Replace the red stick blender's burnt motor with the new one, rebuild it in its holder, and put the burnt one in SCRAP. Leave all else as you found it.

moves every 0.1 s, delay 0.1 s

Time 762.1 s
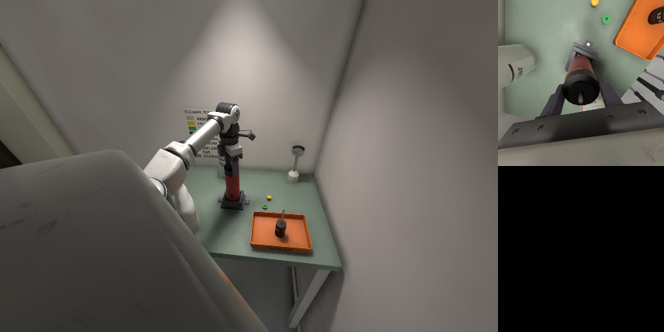C535 R483598386501600500542500409060e451558303 E546535

R500502500500557500500
R500502500500557500500e500496499
R500502500499556500500
R500502500499556500500
R500502500500557500500
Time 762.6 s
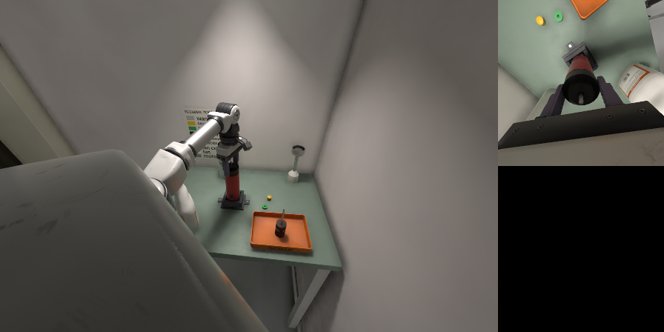C535 R483598386501600500447500415059e451558303 E546535

R501502500500557500500
R501502500499556500500
R501502500499553501500
R501502500500547500500
R500502500500529500500
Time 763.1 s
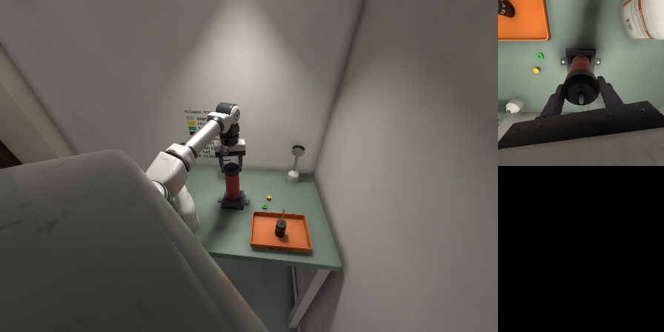C535 R483599386500600500400500496059e451561304 E546535

R500502500499512500500
hold
hold
R500502500500499500513
hold
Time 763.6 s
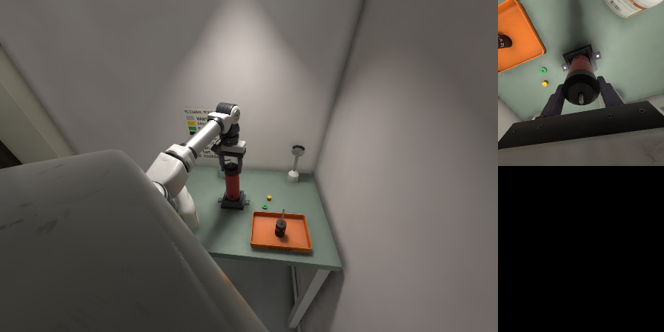C535 R483599386500600500402500522059e451561304 E546535

hold
hold
hold
hold
hold
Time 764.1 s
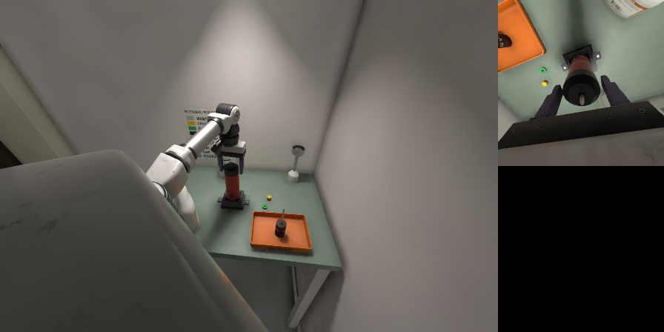C535 R483599386500600500402500522072e451561303 E546535

hold
R500500500500480500500
R500500500500459500500
R500500500500446500500
R500499500500444500500
R500499500501444500500
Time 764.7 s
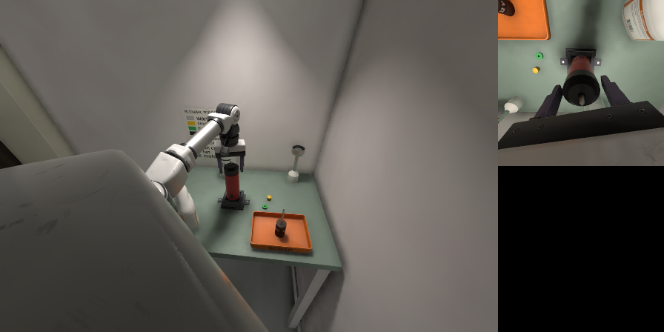C535 R483599386500600500403500476073e451560303 E546535

R500500500501444501500
R500500500500444501500
R501500500500443500500
R500500500501443500500
R499500500501444500500
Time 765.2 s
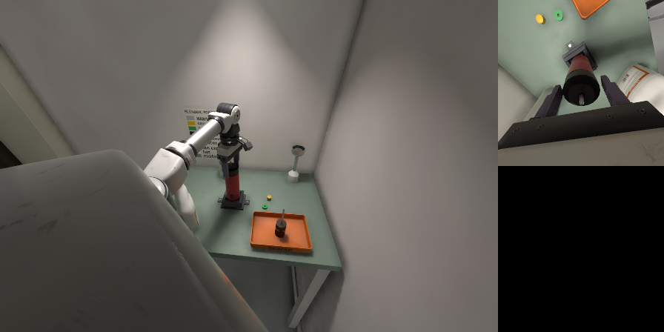C535 R483599386500600500467500406073e451558303 E546535

R500499500501444500500
R500500500501443500500
R500500500500443500500
R500500500500444500500
R500499500501444500500
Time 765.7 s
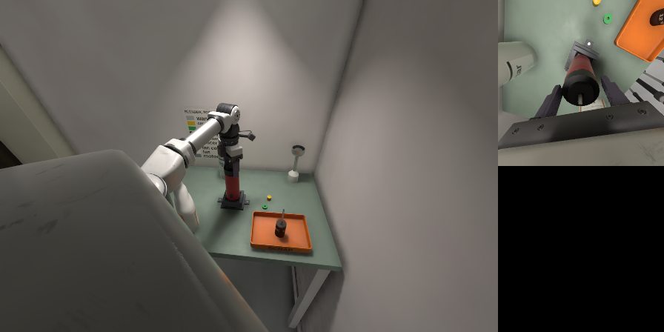C535 R483599386500600500561500421073e451555302 E546535

R500500500501444501500
R500500500501443500500
R500500500501443500500
R499500500500443500500
R500499500500444500500
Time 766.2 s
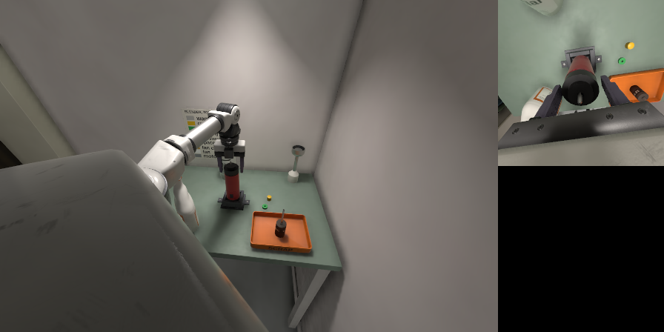C535 R483599386500600500600500507073e452551301 E546535

R500499500501444500500
R500500500501444500500
R499500500500443500500
R500500500500443500500e501498500
R500500500500444501500
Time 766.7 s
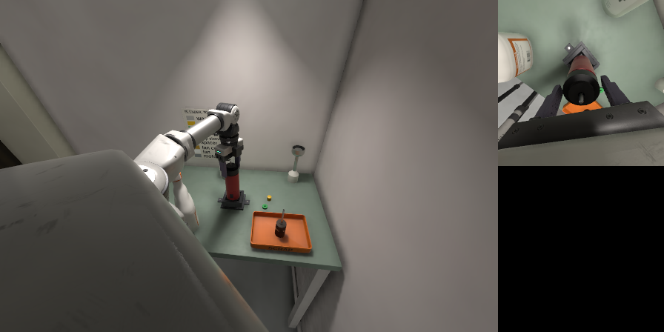C535 R483599386500600500549500587073e453547300 E546535

R500500500501444500500e500498500
R500500500501444500500e498504501
R501500500501444500500
R500500500500447500500
R500499500500454500500
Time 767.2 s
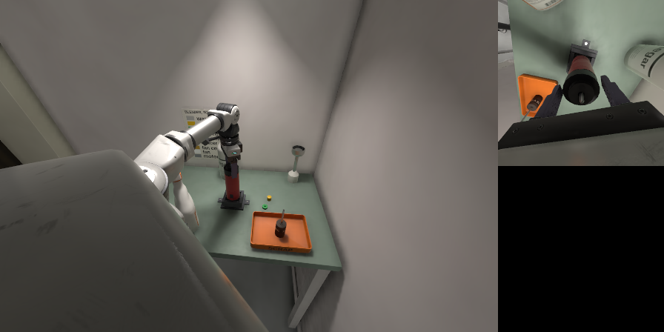C535 R483599386500600500455500589073e453547300 E546535

R500500500500471500500
R500500500
R500500500500498500500
hold
R500500500
R500500500500500500479
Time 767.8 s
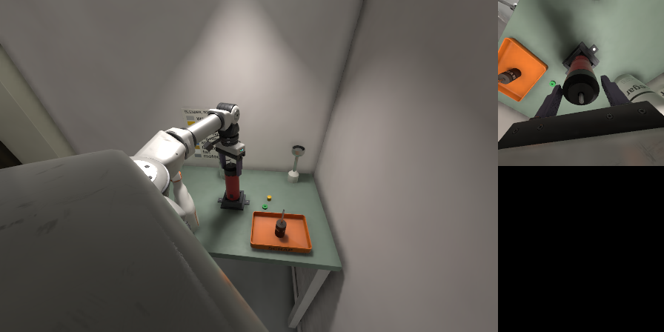C535 R483599386500600500421500561072e454545300 E546535

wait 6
R500500500500500500490
hold
hold
hold
hold
hold
R500500500500521500500e497507502
R500501500499542500500
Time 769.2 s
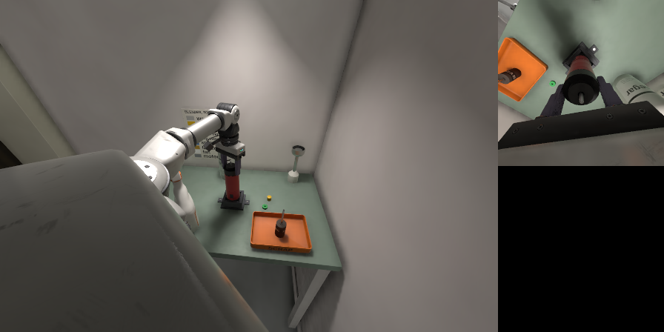C535 R483599386500600500421500561059e454545300 E546535

R500501500499554500500
R500501500499555500500
R500501500499556500500
R500501500499557500500
R500501499499557500500
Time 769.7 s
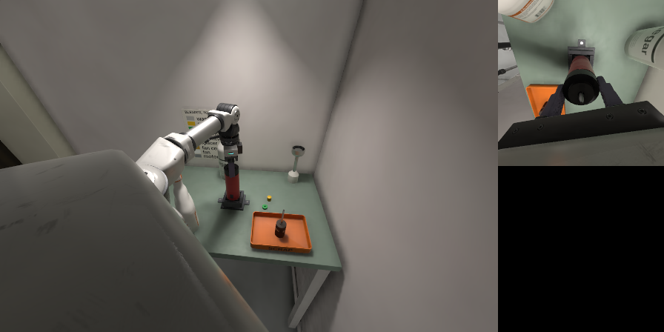C535 R483599386500600500494500600059e452550301 E546535

R500501499499557500500
R500501499499557500500
R500501500499556500500
R500501500498556501500
R500501500498557501500
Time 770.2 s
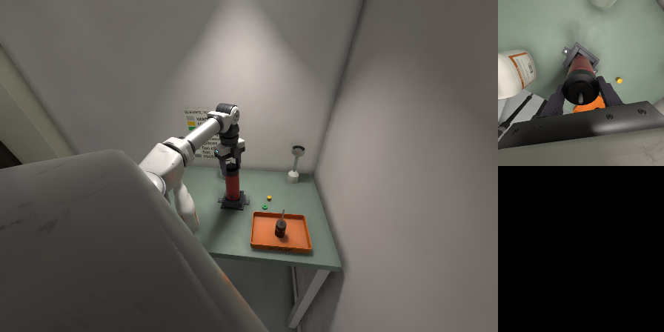C535 R483599386501600501580499560059e451554301 E546535

R500501499499557501500
R500502499499557501500
R500502500499557501500
R499502500499556501500
R499502500499556501500
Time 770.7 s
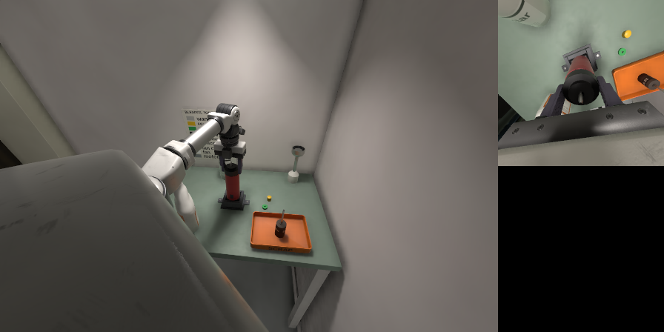C535 R483599386501600501594500465059e451557302 E546535

R499502500499557501500
R500502500499557501500
R500502500499557501500
R500502500500557501500
R500502500500557501500
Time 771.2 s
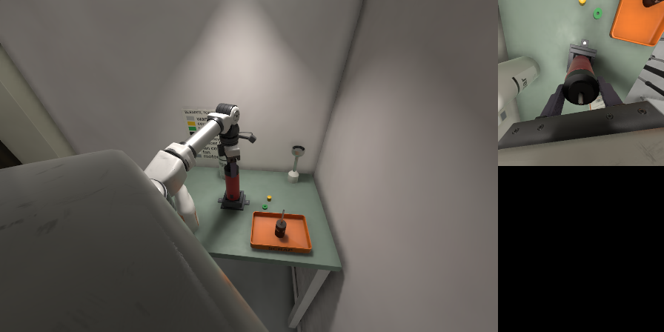C535 R483599386501600500523500403059e451559303 E546535

R500502500500556500500e501496501
R500502501499556500500
R500502500499557500500
R501502500500557500500
R501502500500557500500
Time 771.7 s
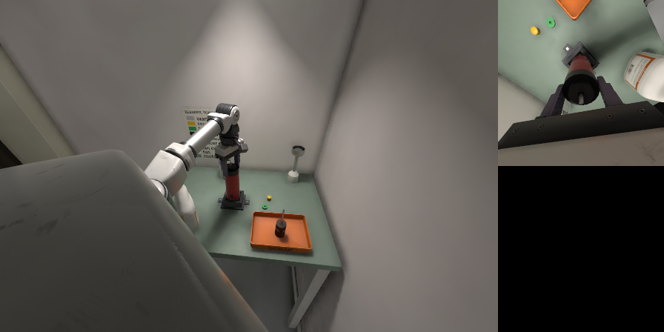C535 R483599386500600500431500427059e451559303 E546535

R501502500499556500500
R501502500499553500500
R501502500499547500500
R501502500499529500500
R501502500499512500500
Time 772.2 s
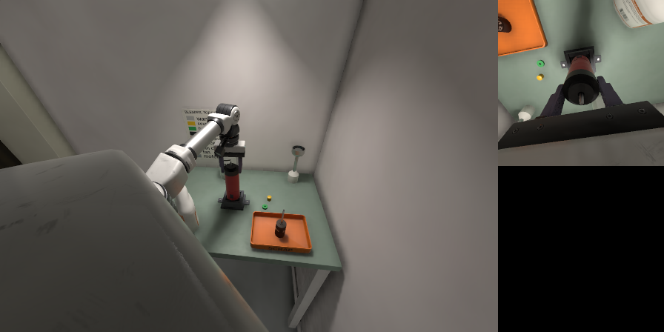C535 R483599386500600500401500512059e451561303 E546535

hold
hold
R500502500500500500513
hold
hold
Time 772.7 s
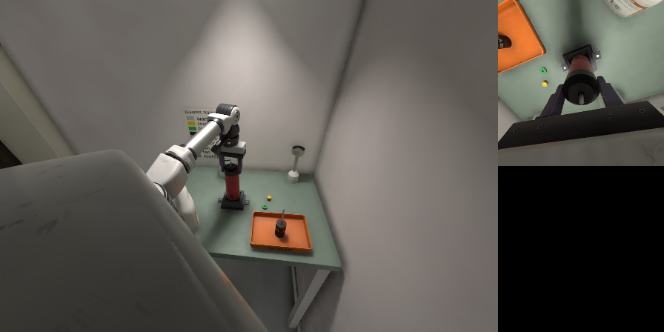C535 R483599386500600501403500523059e450562303 E546535

hold
hold
hold
R500500500500480500500
R500500500500460500500
R500499500500449500500
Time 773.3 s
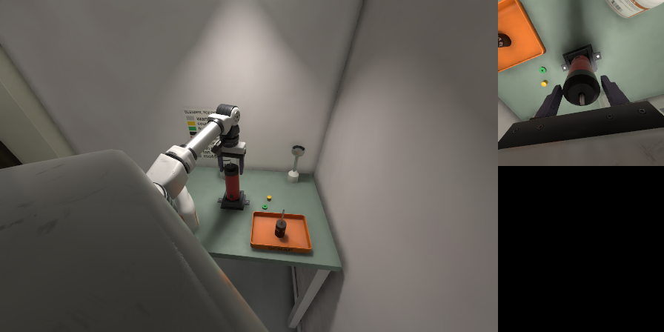C535 R483600386500600500401500514072e450562303 E546535

R500499500500448500500
R500500500500447500500
R500500500501447500500
R500500500501447501500
R500499500501447500500
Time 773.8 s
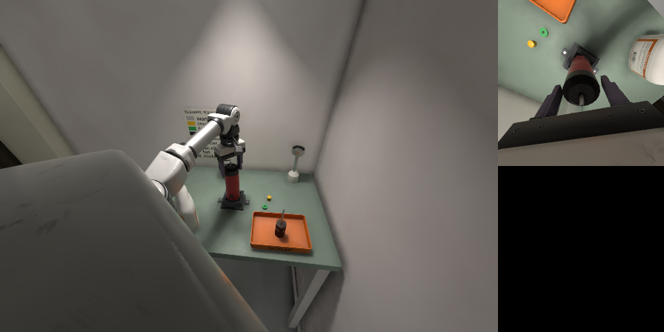C535 R483600386500600500428500430072e451559303 E546535

R501499500500446500500
R500500500500446500500
R500500500500447500500
R500500500501447500500
R500499500501450500500
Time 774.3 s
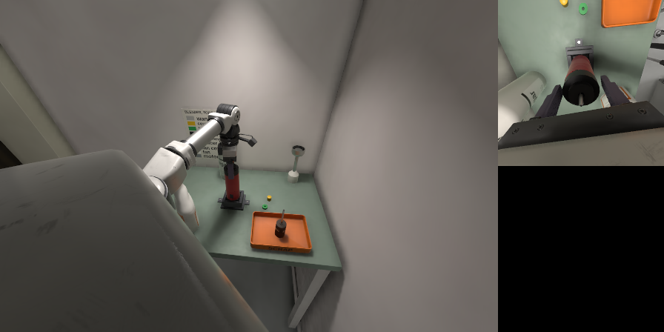C535 R483599386500600500513500401072e451557302 E546535

R500500500501457500500
R499500500500473500500
R500500500
hold
hold
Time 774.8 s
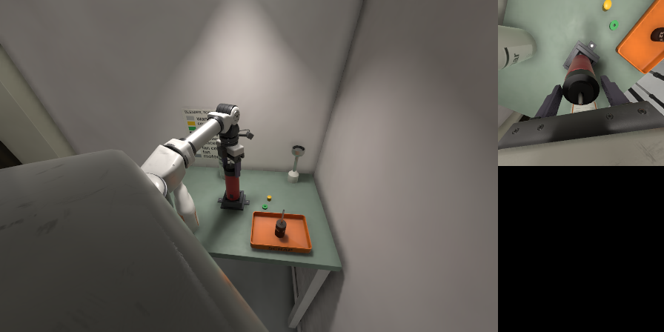C535 R483599386500600500567500426072e451555302 E546535

R500500500500500500480
hold
hold
hold
hold
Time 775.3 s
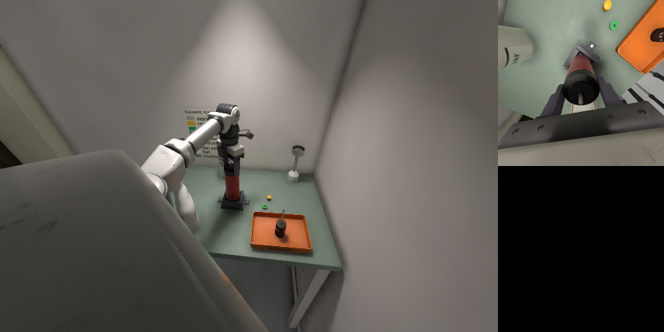C535 R483599386500600500567500426059e451555302 E546535

hold
R500500500500500500492
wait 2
R500500500500519500500
R500501500500539500500
R500501500500550500500
R500501500500551500500
R500502500500549500500
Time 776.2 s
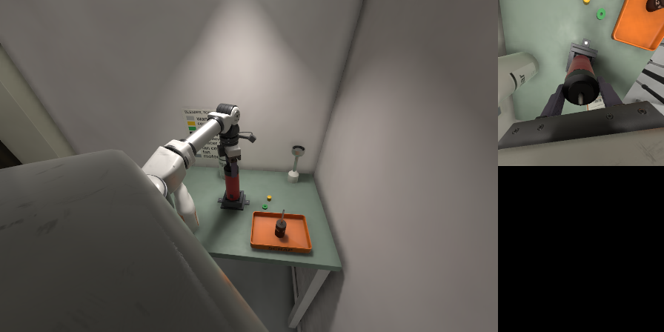C535 R483599386500600500530500405059e451556302 E546535

R500502500499543500500
R500502500499526500500
R500502500499510500500
hold
hold
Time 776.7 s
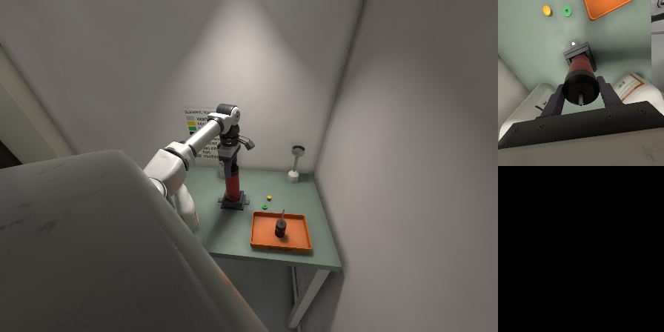C535 R483599386500600500473500404059e451558303 E546535

R500502500499512500500
R500502500499523500500
R500502500499527500500
R500502500499524500500
R500502500499515500500
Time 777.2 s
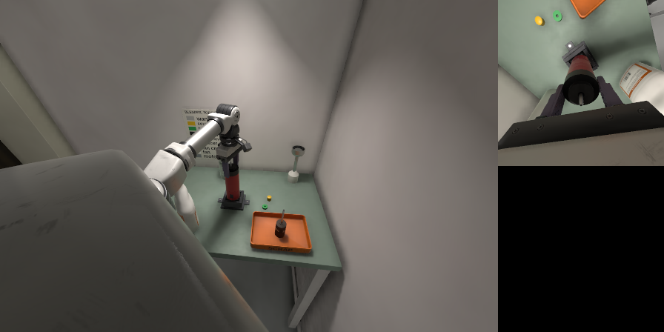C535 R483599386500600501450501413059e451559303 E546535

R500502500499506500500
hold
hold
R500502500499512500500
R501502500499523500500
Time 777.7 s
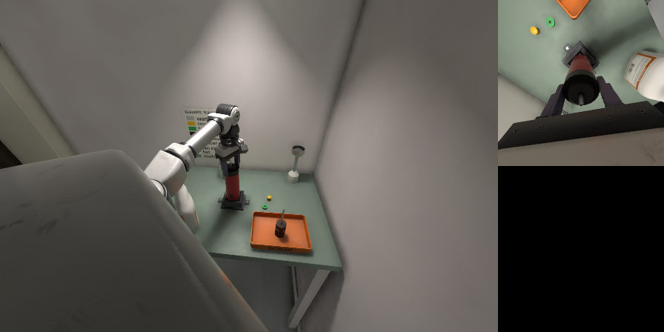C535 R483599386500600501438501421059e451559303 E546535

R501502500499527500500
R500502500499524500500
R500502500499515500500
R500502500499506500500
hold
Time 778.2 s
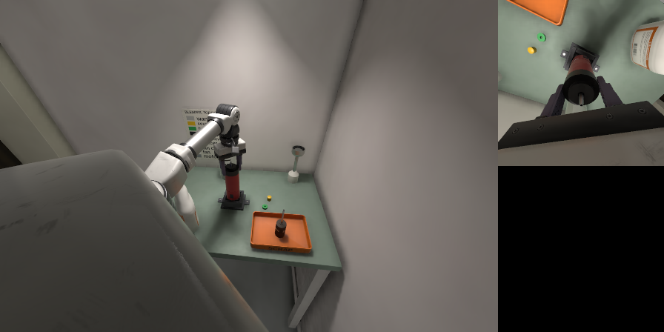C535 R483599386500600501414501449059e451560303 E546535

hold
R500502500499512500500
R500502500499523500500
R500502500499527500500
R501502499499524500500
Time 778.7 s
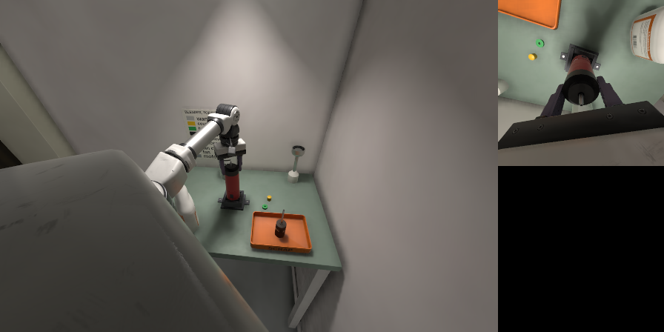C535 R483599386500600501407501464059e451560303 E546535

R501502499499515501500
hold
R500502500
R500502500499500500500
hold
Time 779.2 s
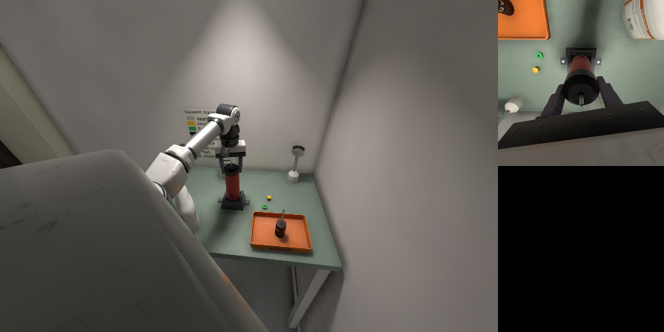C535 R483599386500600501401500486059e450561303 E546535

R500502500499502500500
R500502500499511500500
R500502500499522500500
R500502500499526501500
R500502500499524501500
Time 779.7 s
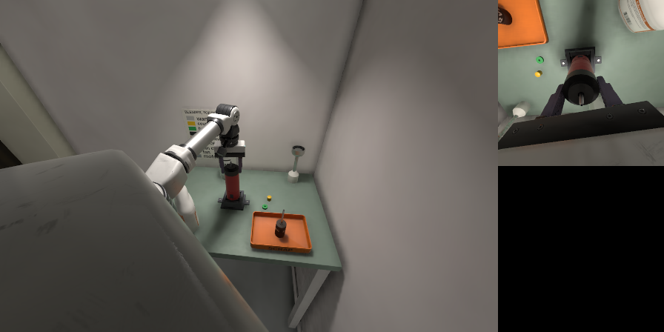C535 R483599386501600501400501501059e450561303 E546535

R500502500499515501500
hold
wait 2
R500502500499500501514
hold
hold
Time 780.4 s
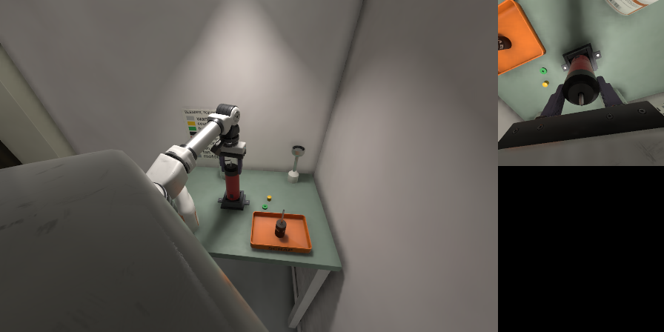C535 R483599386500600501403500525059e450562303 E546535

hold
hold
hold
hold
hold
R500500500500479500500
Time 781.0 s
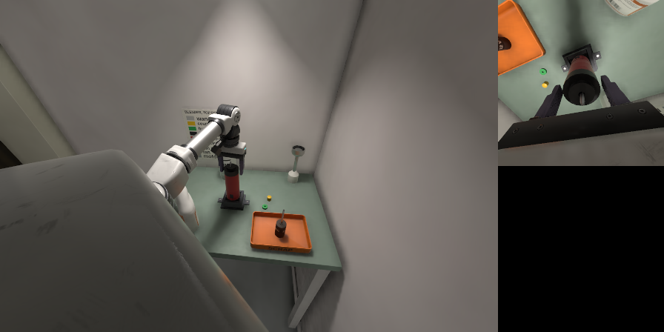C535 R483600386500600500403500524073e451562304 E546535

R500500500501458500500
R500499500501445500500
R500499499501443500500
R500499500500443500500
R500500500500443500500
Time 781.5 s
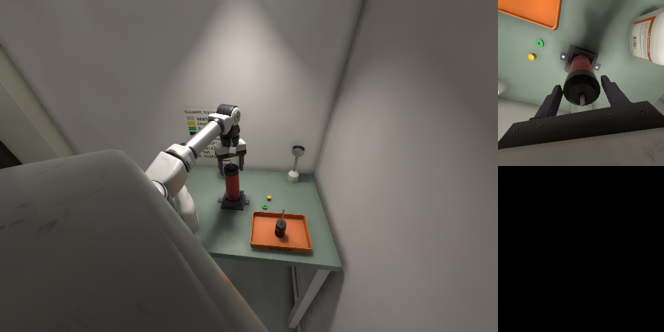C535 R483600386500600500414500450073e451560303 E546535

R500500500501443500500
R500500500501443500500
R500500500501446500500
R500500500500453500500
R500500500500471500500
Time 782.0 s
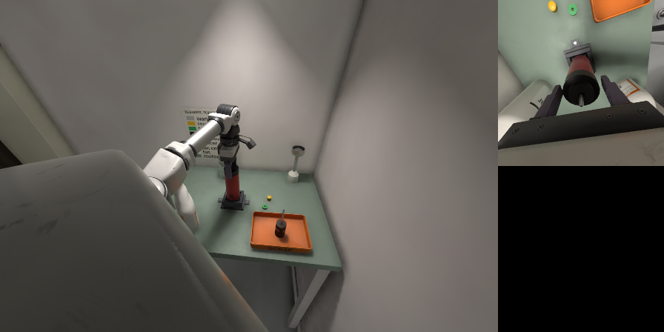C535 R483600386500600500492500400073e451558303 E546535

R500499500500488500500
hold
R500500500
R500500500500500500479
hold
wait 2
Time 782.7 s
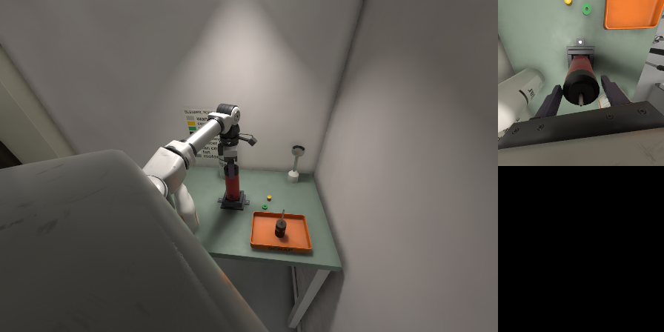C535 R483599386500600500511500401072e451557302 E546535

hold
hold
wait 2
R500501500500512500490
R500501500500524500500
R500502500500528500500
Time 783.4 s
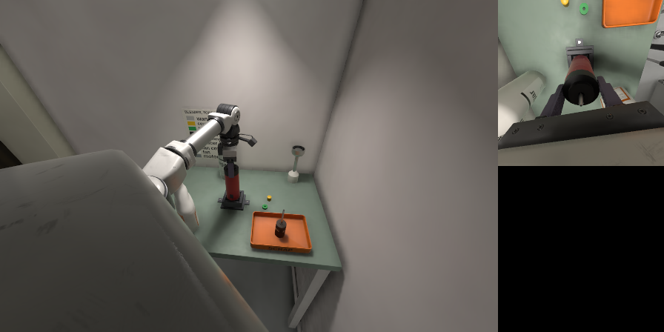C535 R483599386500600500500500400059e451557303 E546535

R500502500500524500500
R500502500500516500500
hold
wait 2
R500502500500503500519
hold
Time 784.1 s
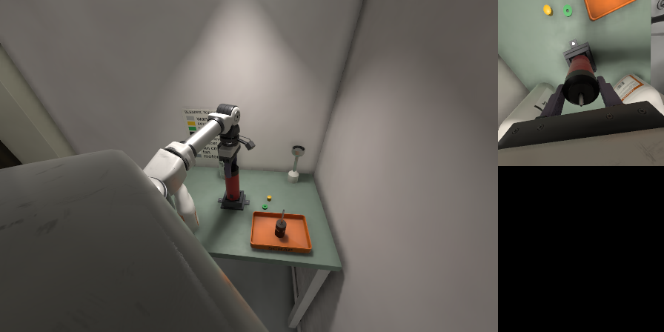C535 R483599386500600500475500403059e451558303 E546535

hold
hold
hold
hold
hold
hold
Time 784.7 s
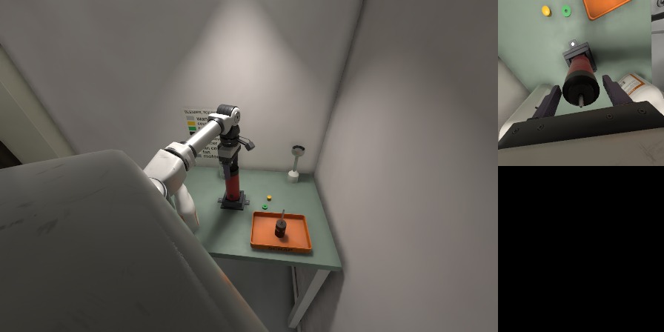C535 R483600386500600500472500404078e451558302 E546535

R500485500
R500469500
R501458500500502500500
R504460499500506500500
R513471497500512500500
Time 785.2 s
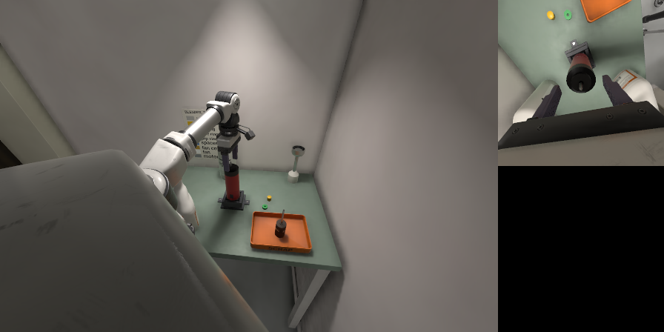C535 R483588386500600500470500405078e453553303 E546535

R524486495499517500500
R530500494499520500500
R530509494500521500500
R528515493500521500500
R527518493500520500500
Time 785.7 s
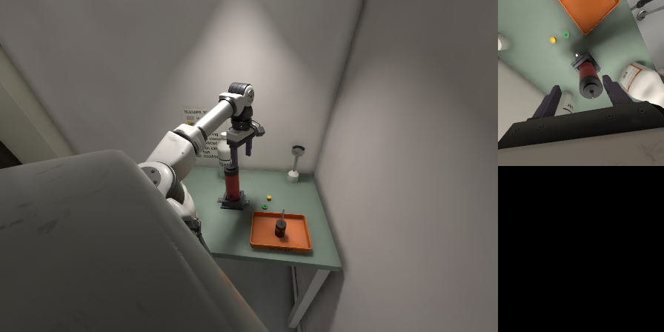C535 R495584383500600500442500418078e456550305 E546535

R525520494499520500500
R523522495499520499500
R521525495500521499500
R520526496500521500500
R518527496500520500500
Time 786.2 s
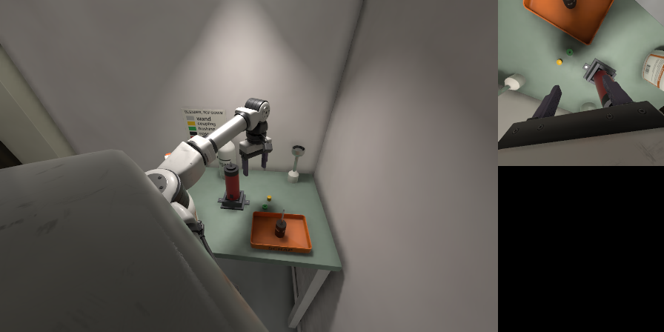C535 R507595380500600500417500444078e457556307 E546535

R517528496500520500500
R514530496500520500500
R513530497499521500500
R511531498499520500500
R509531498500520500500
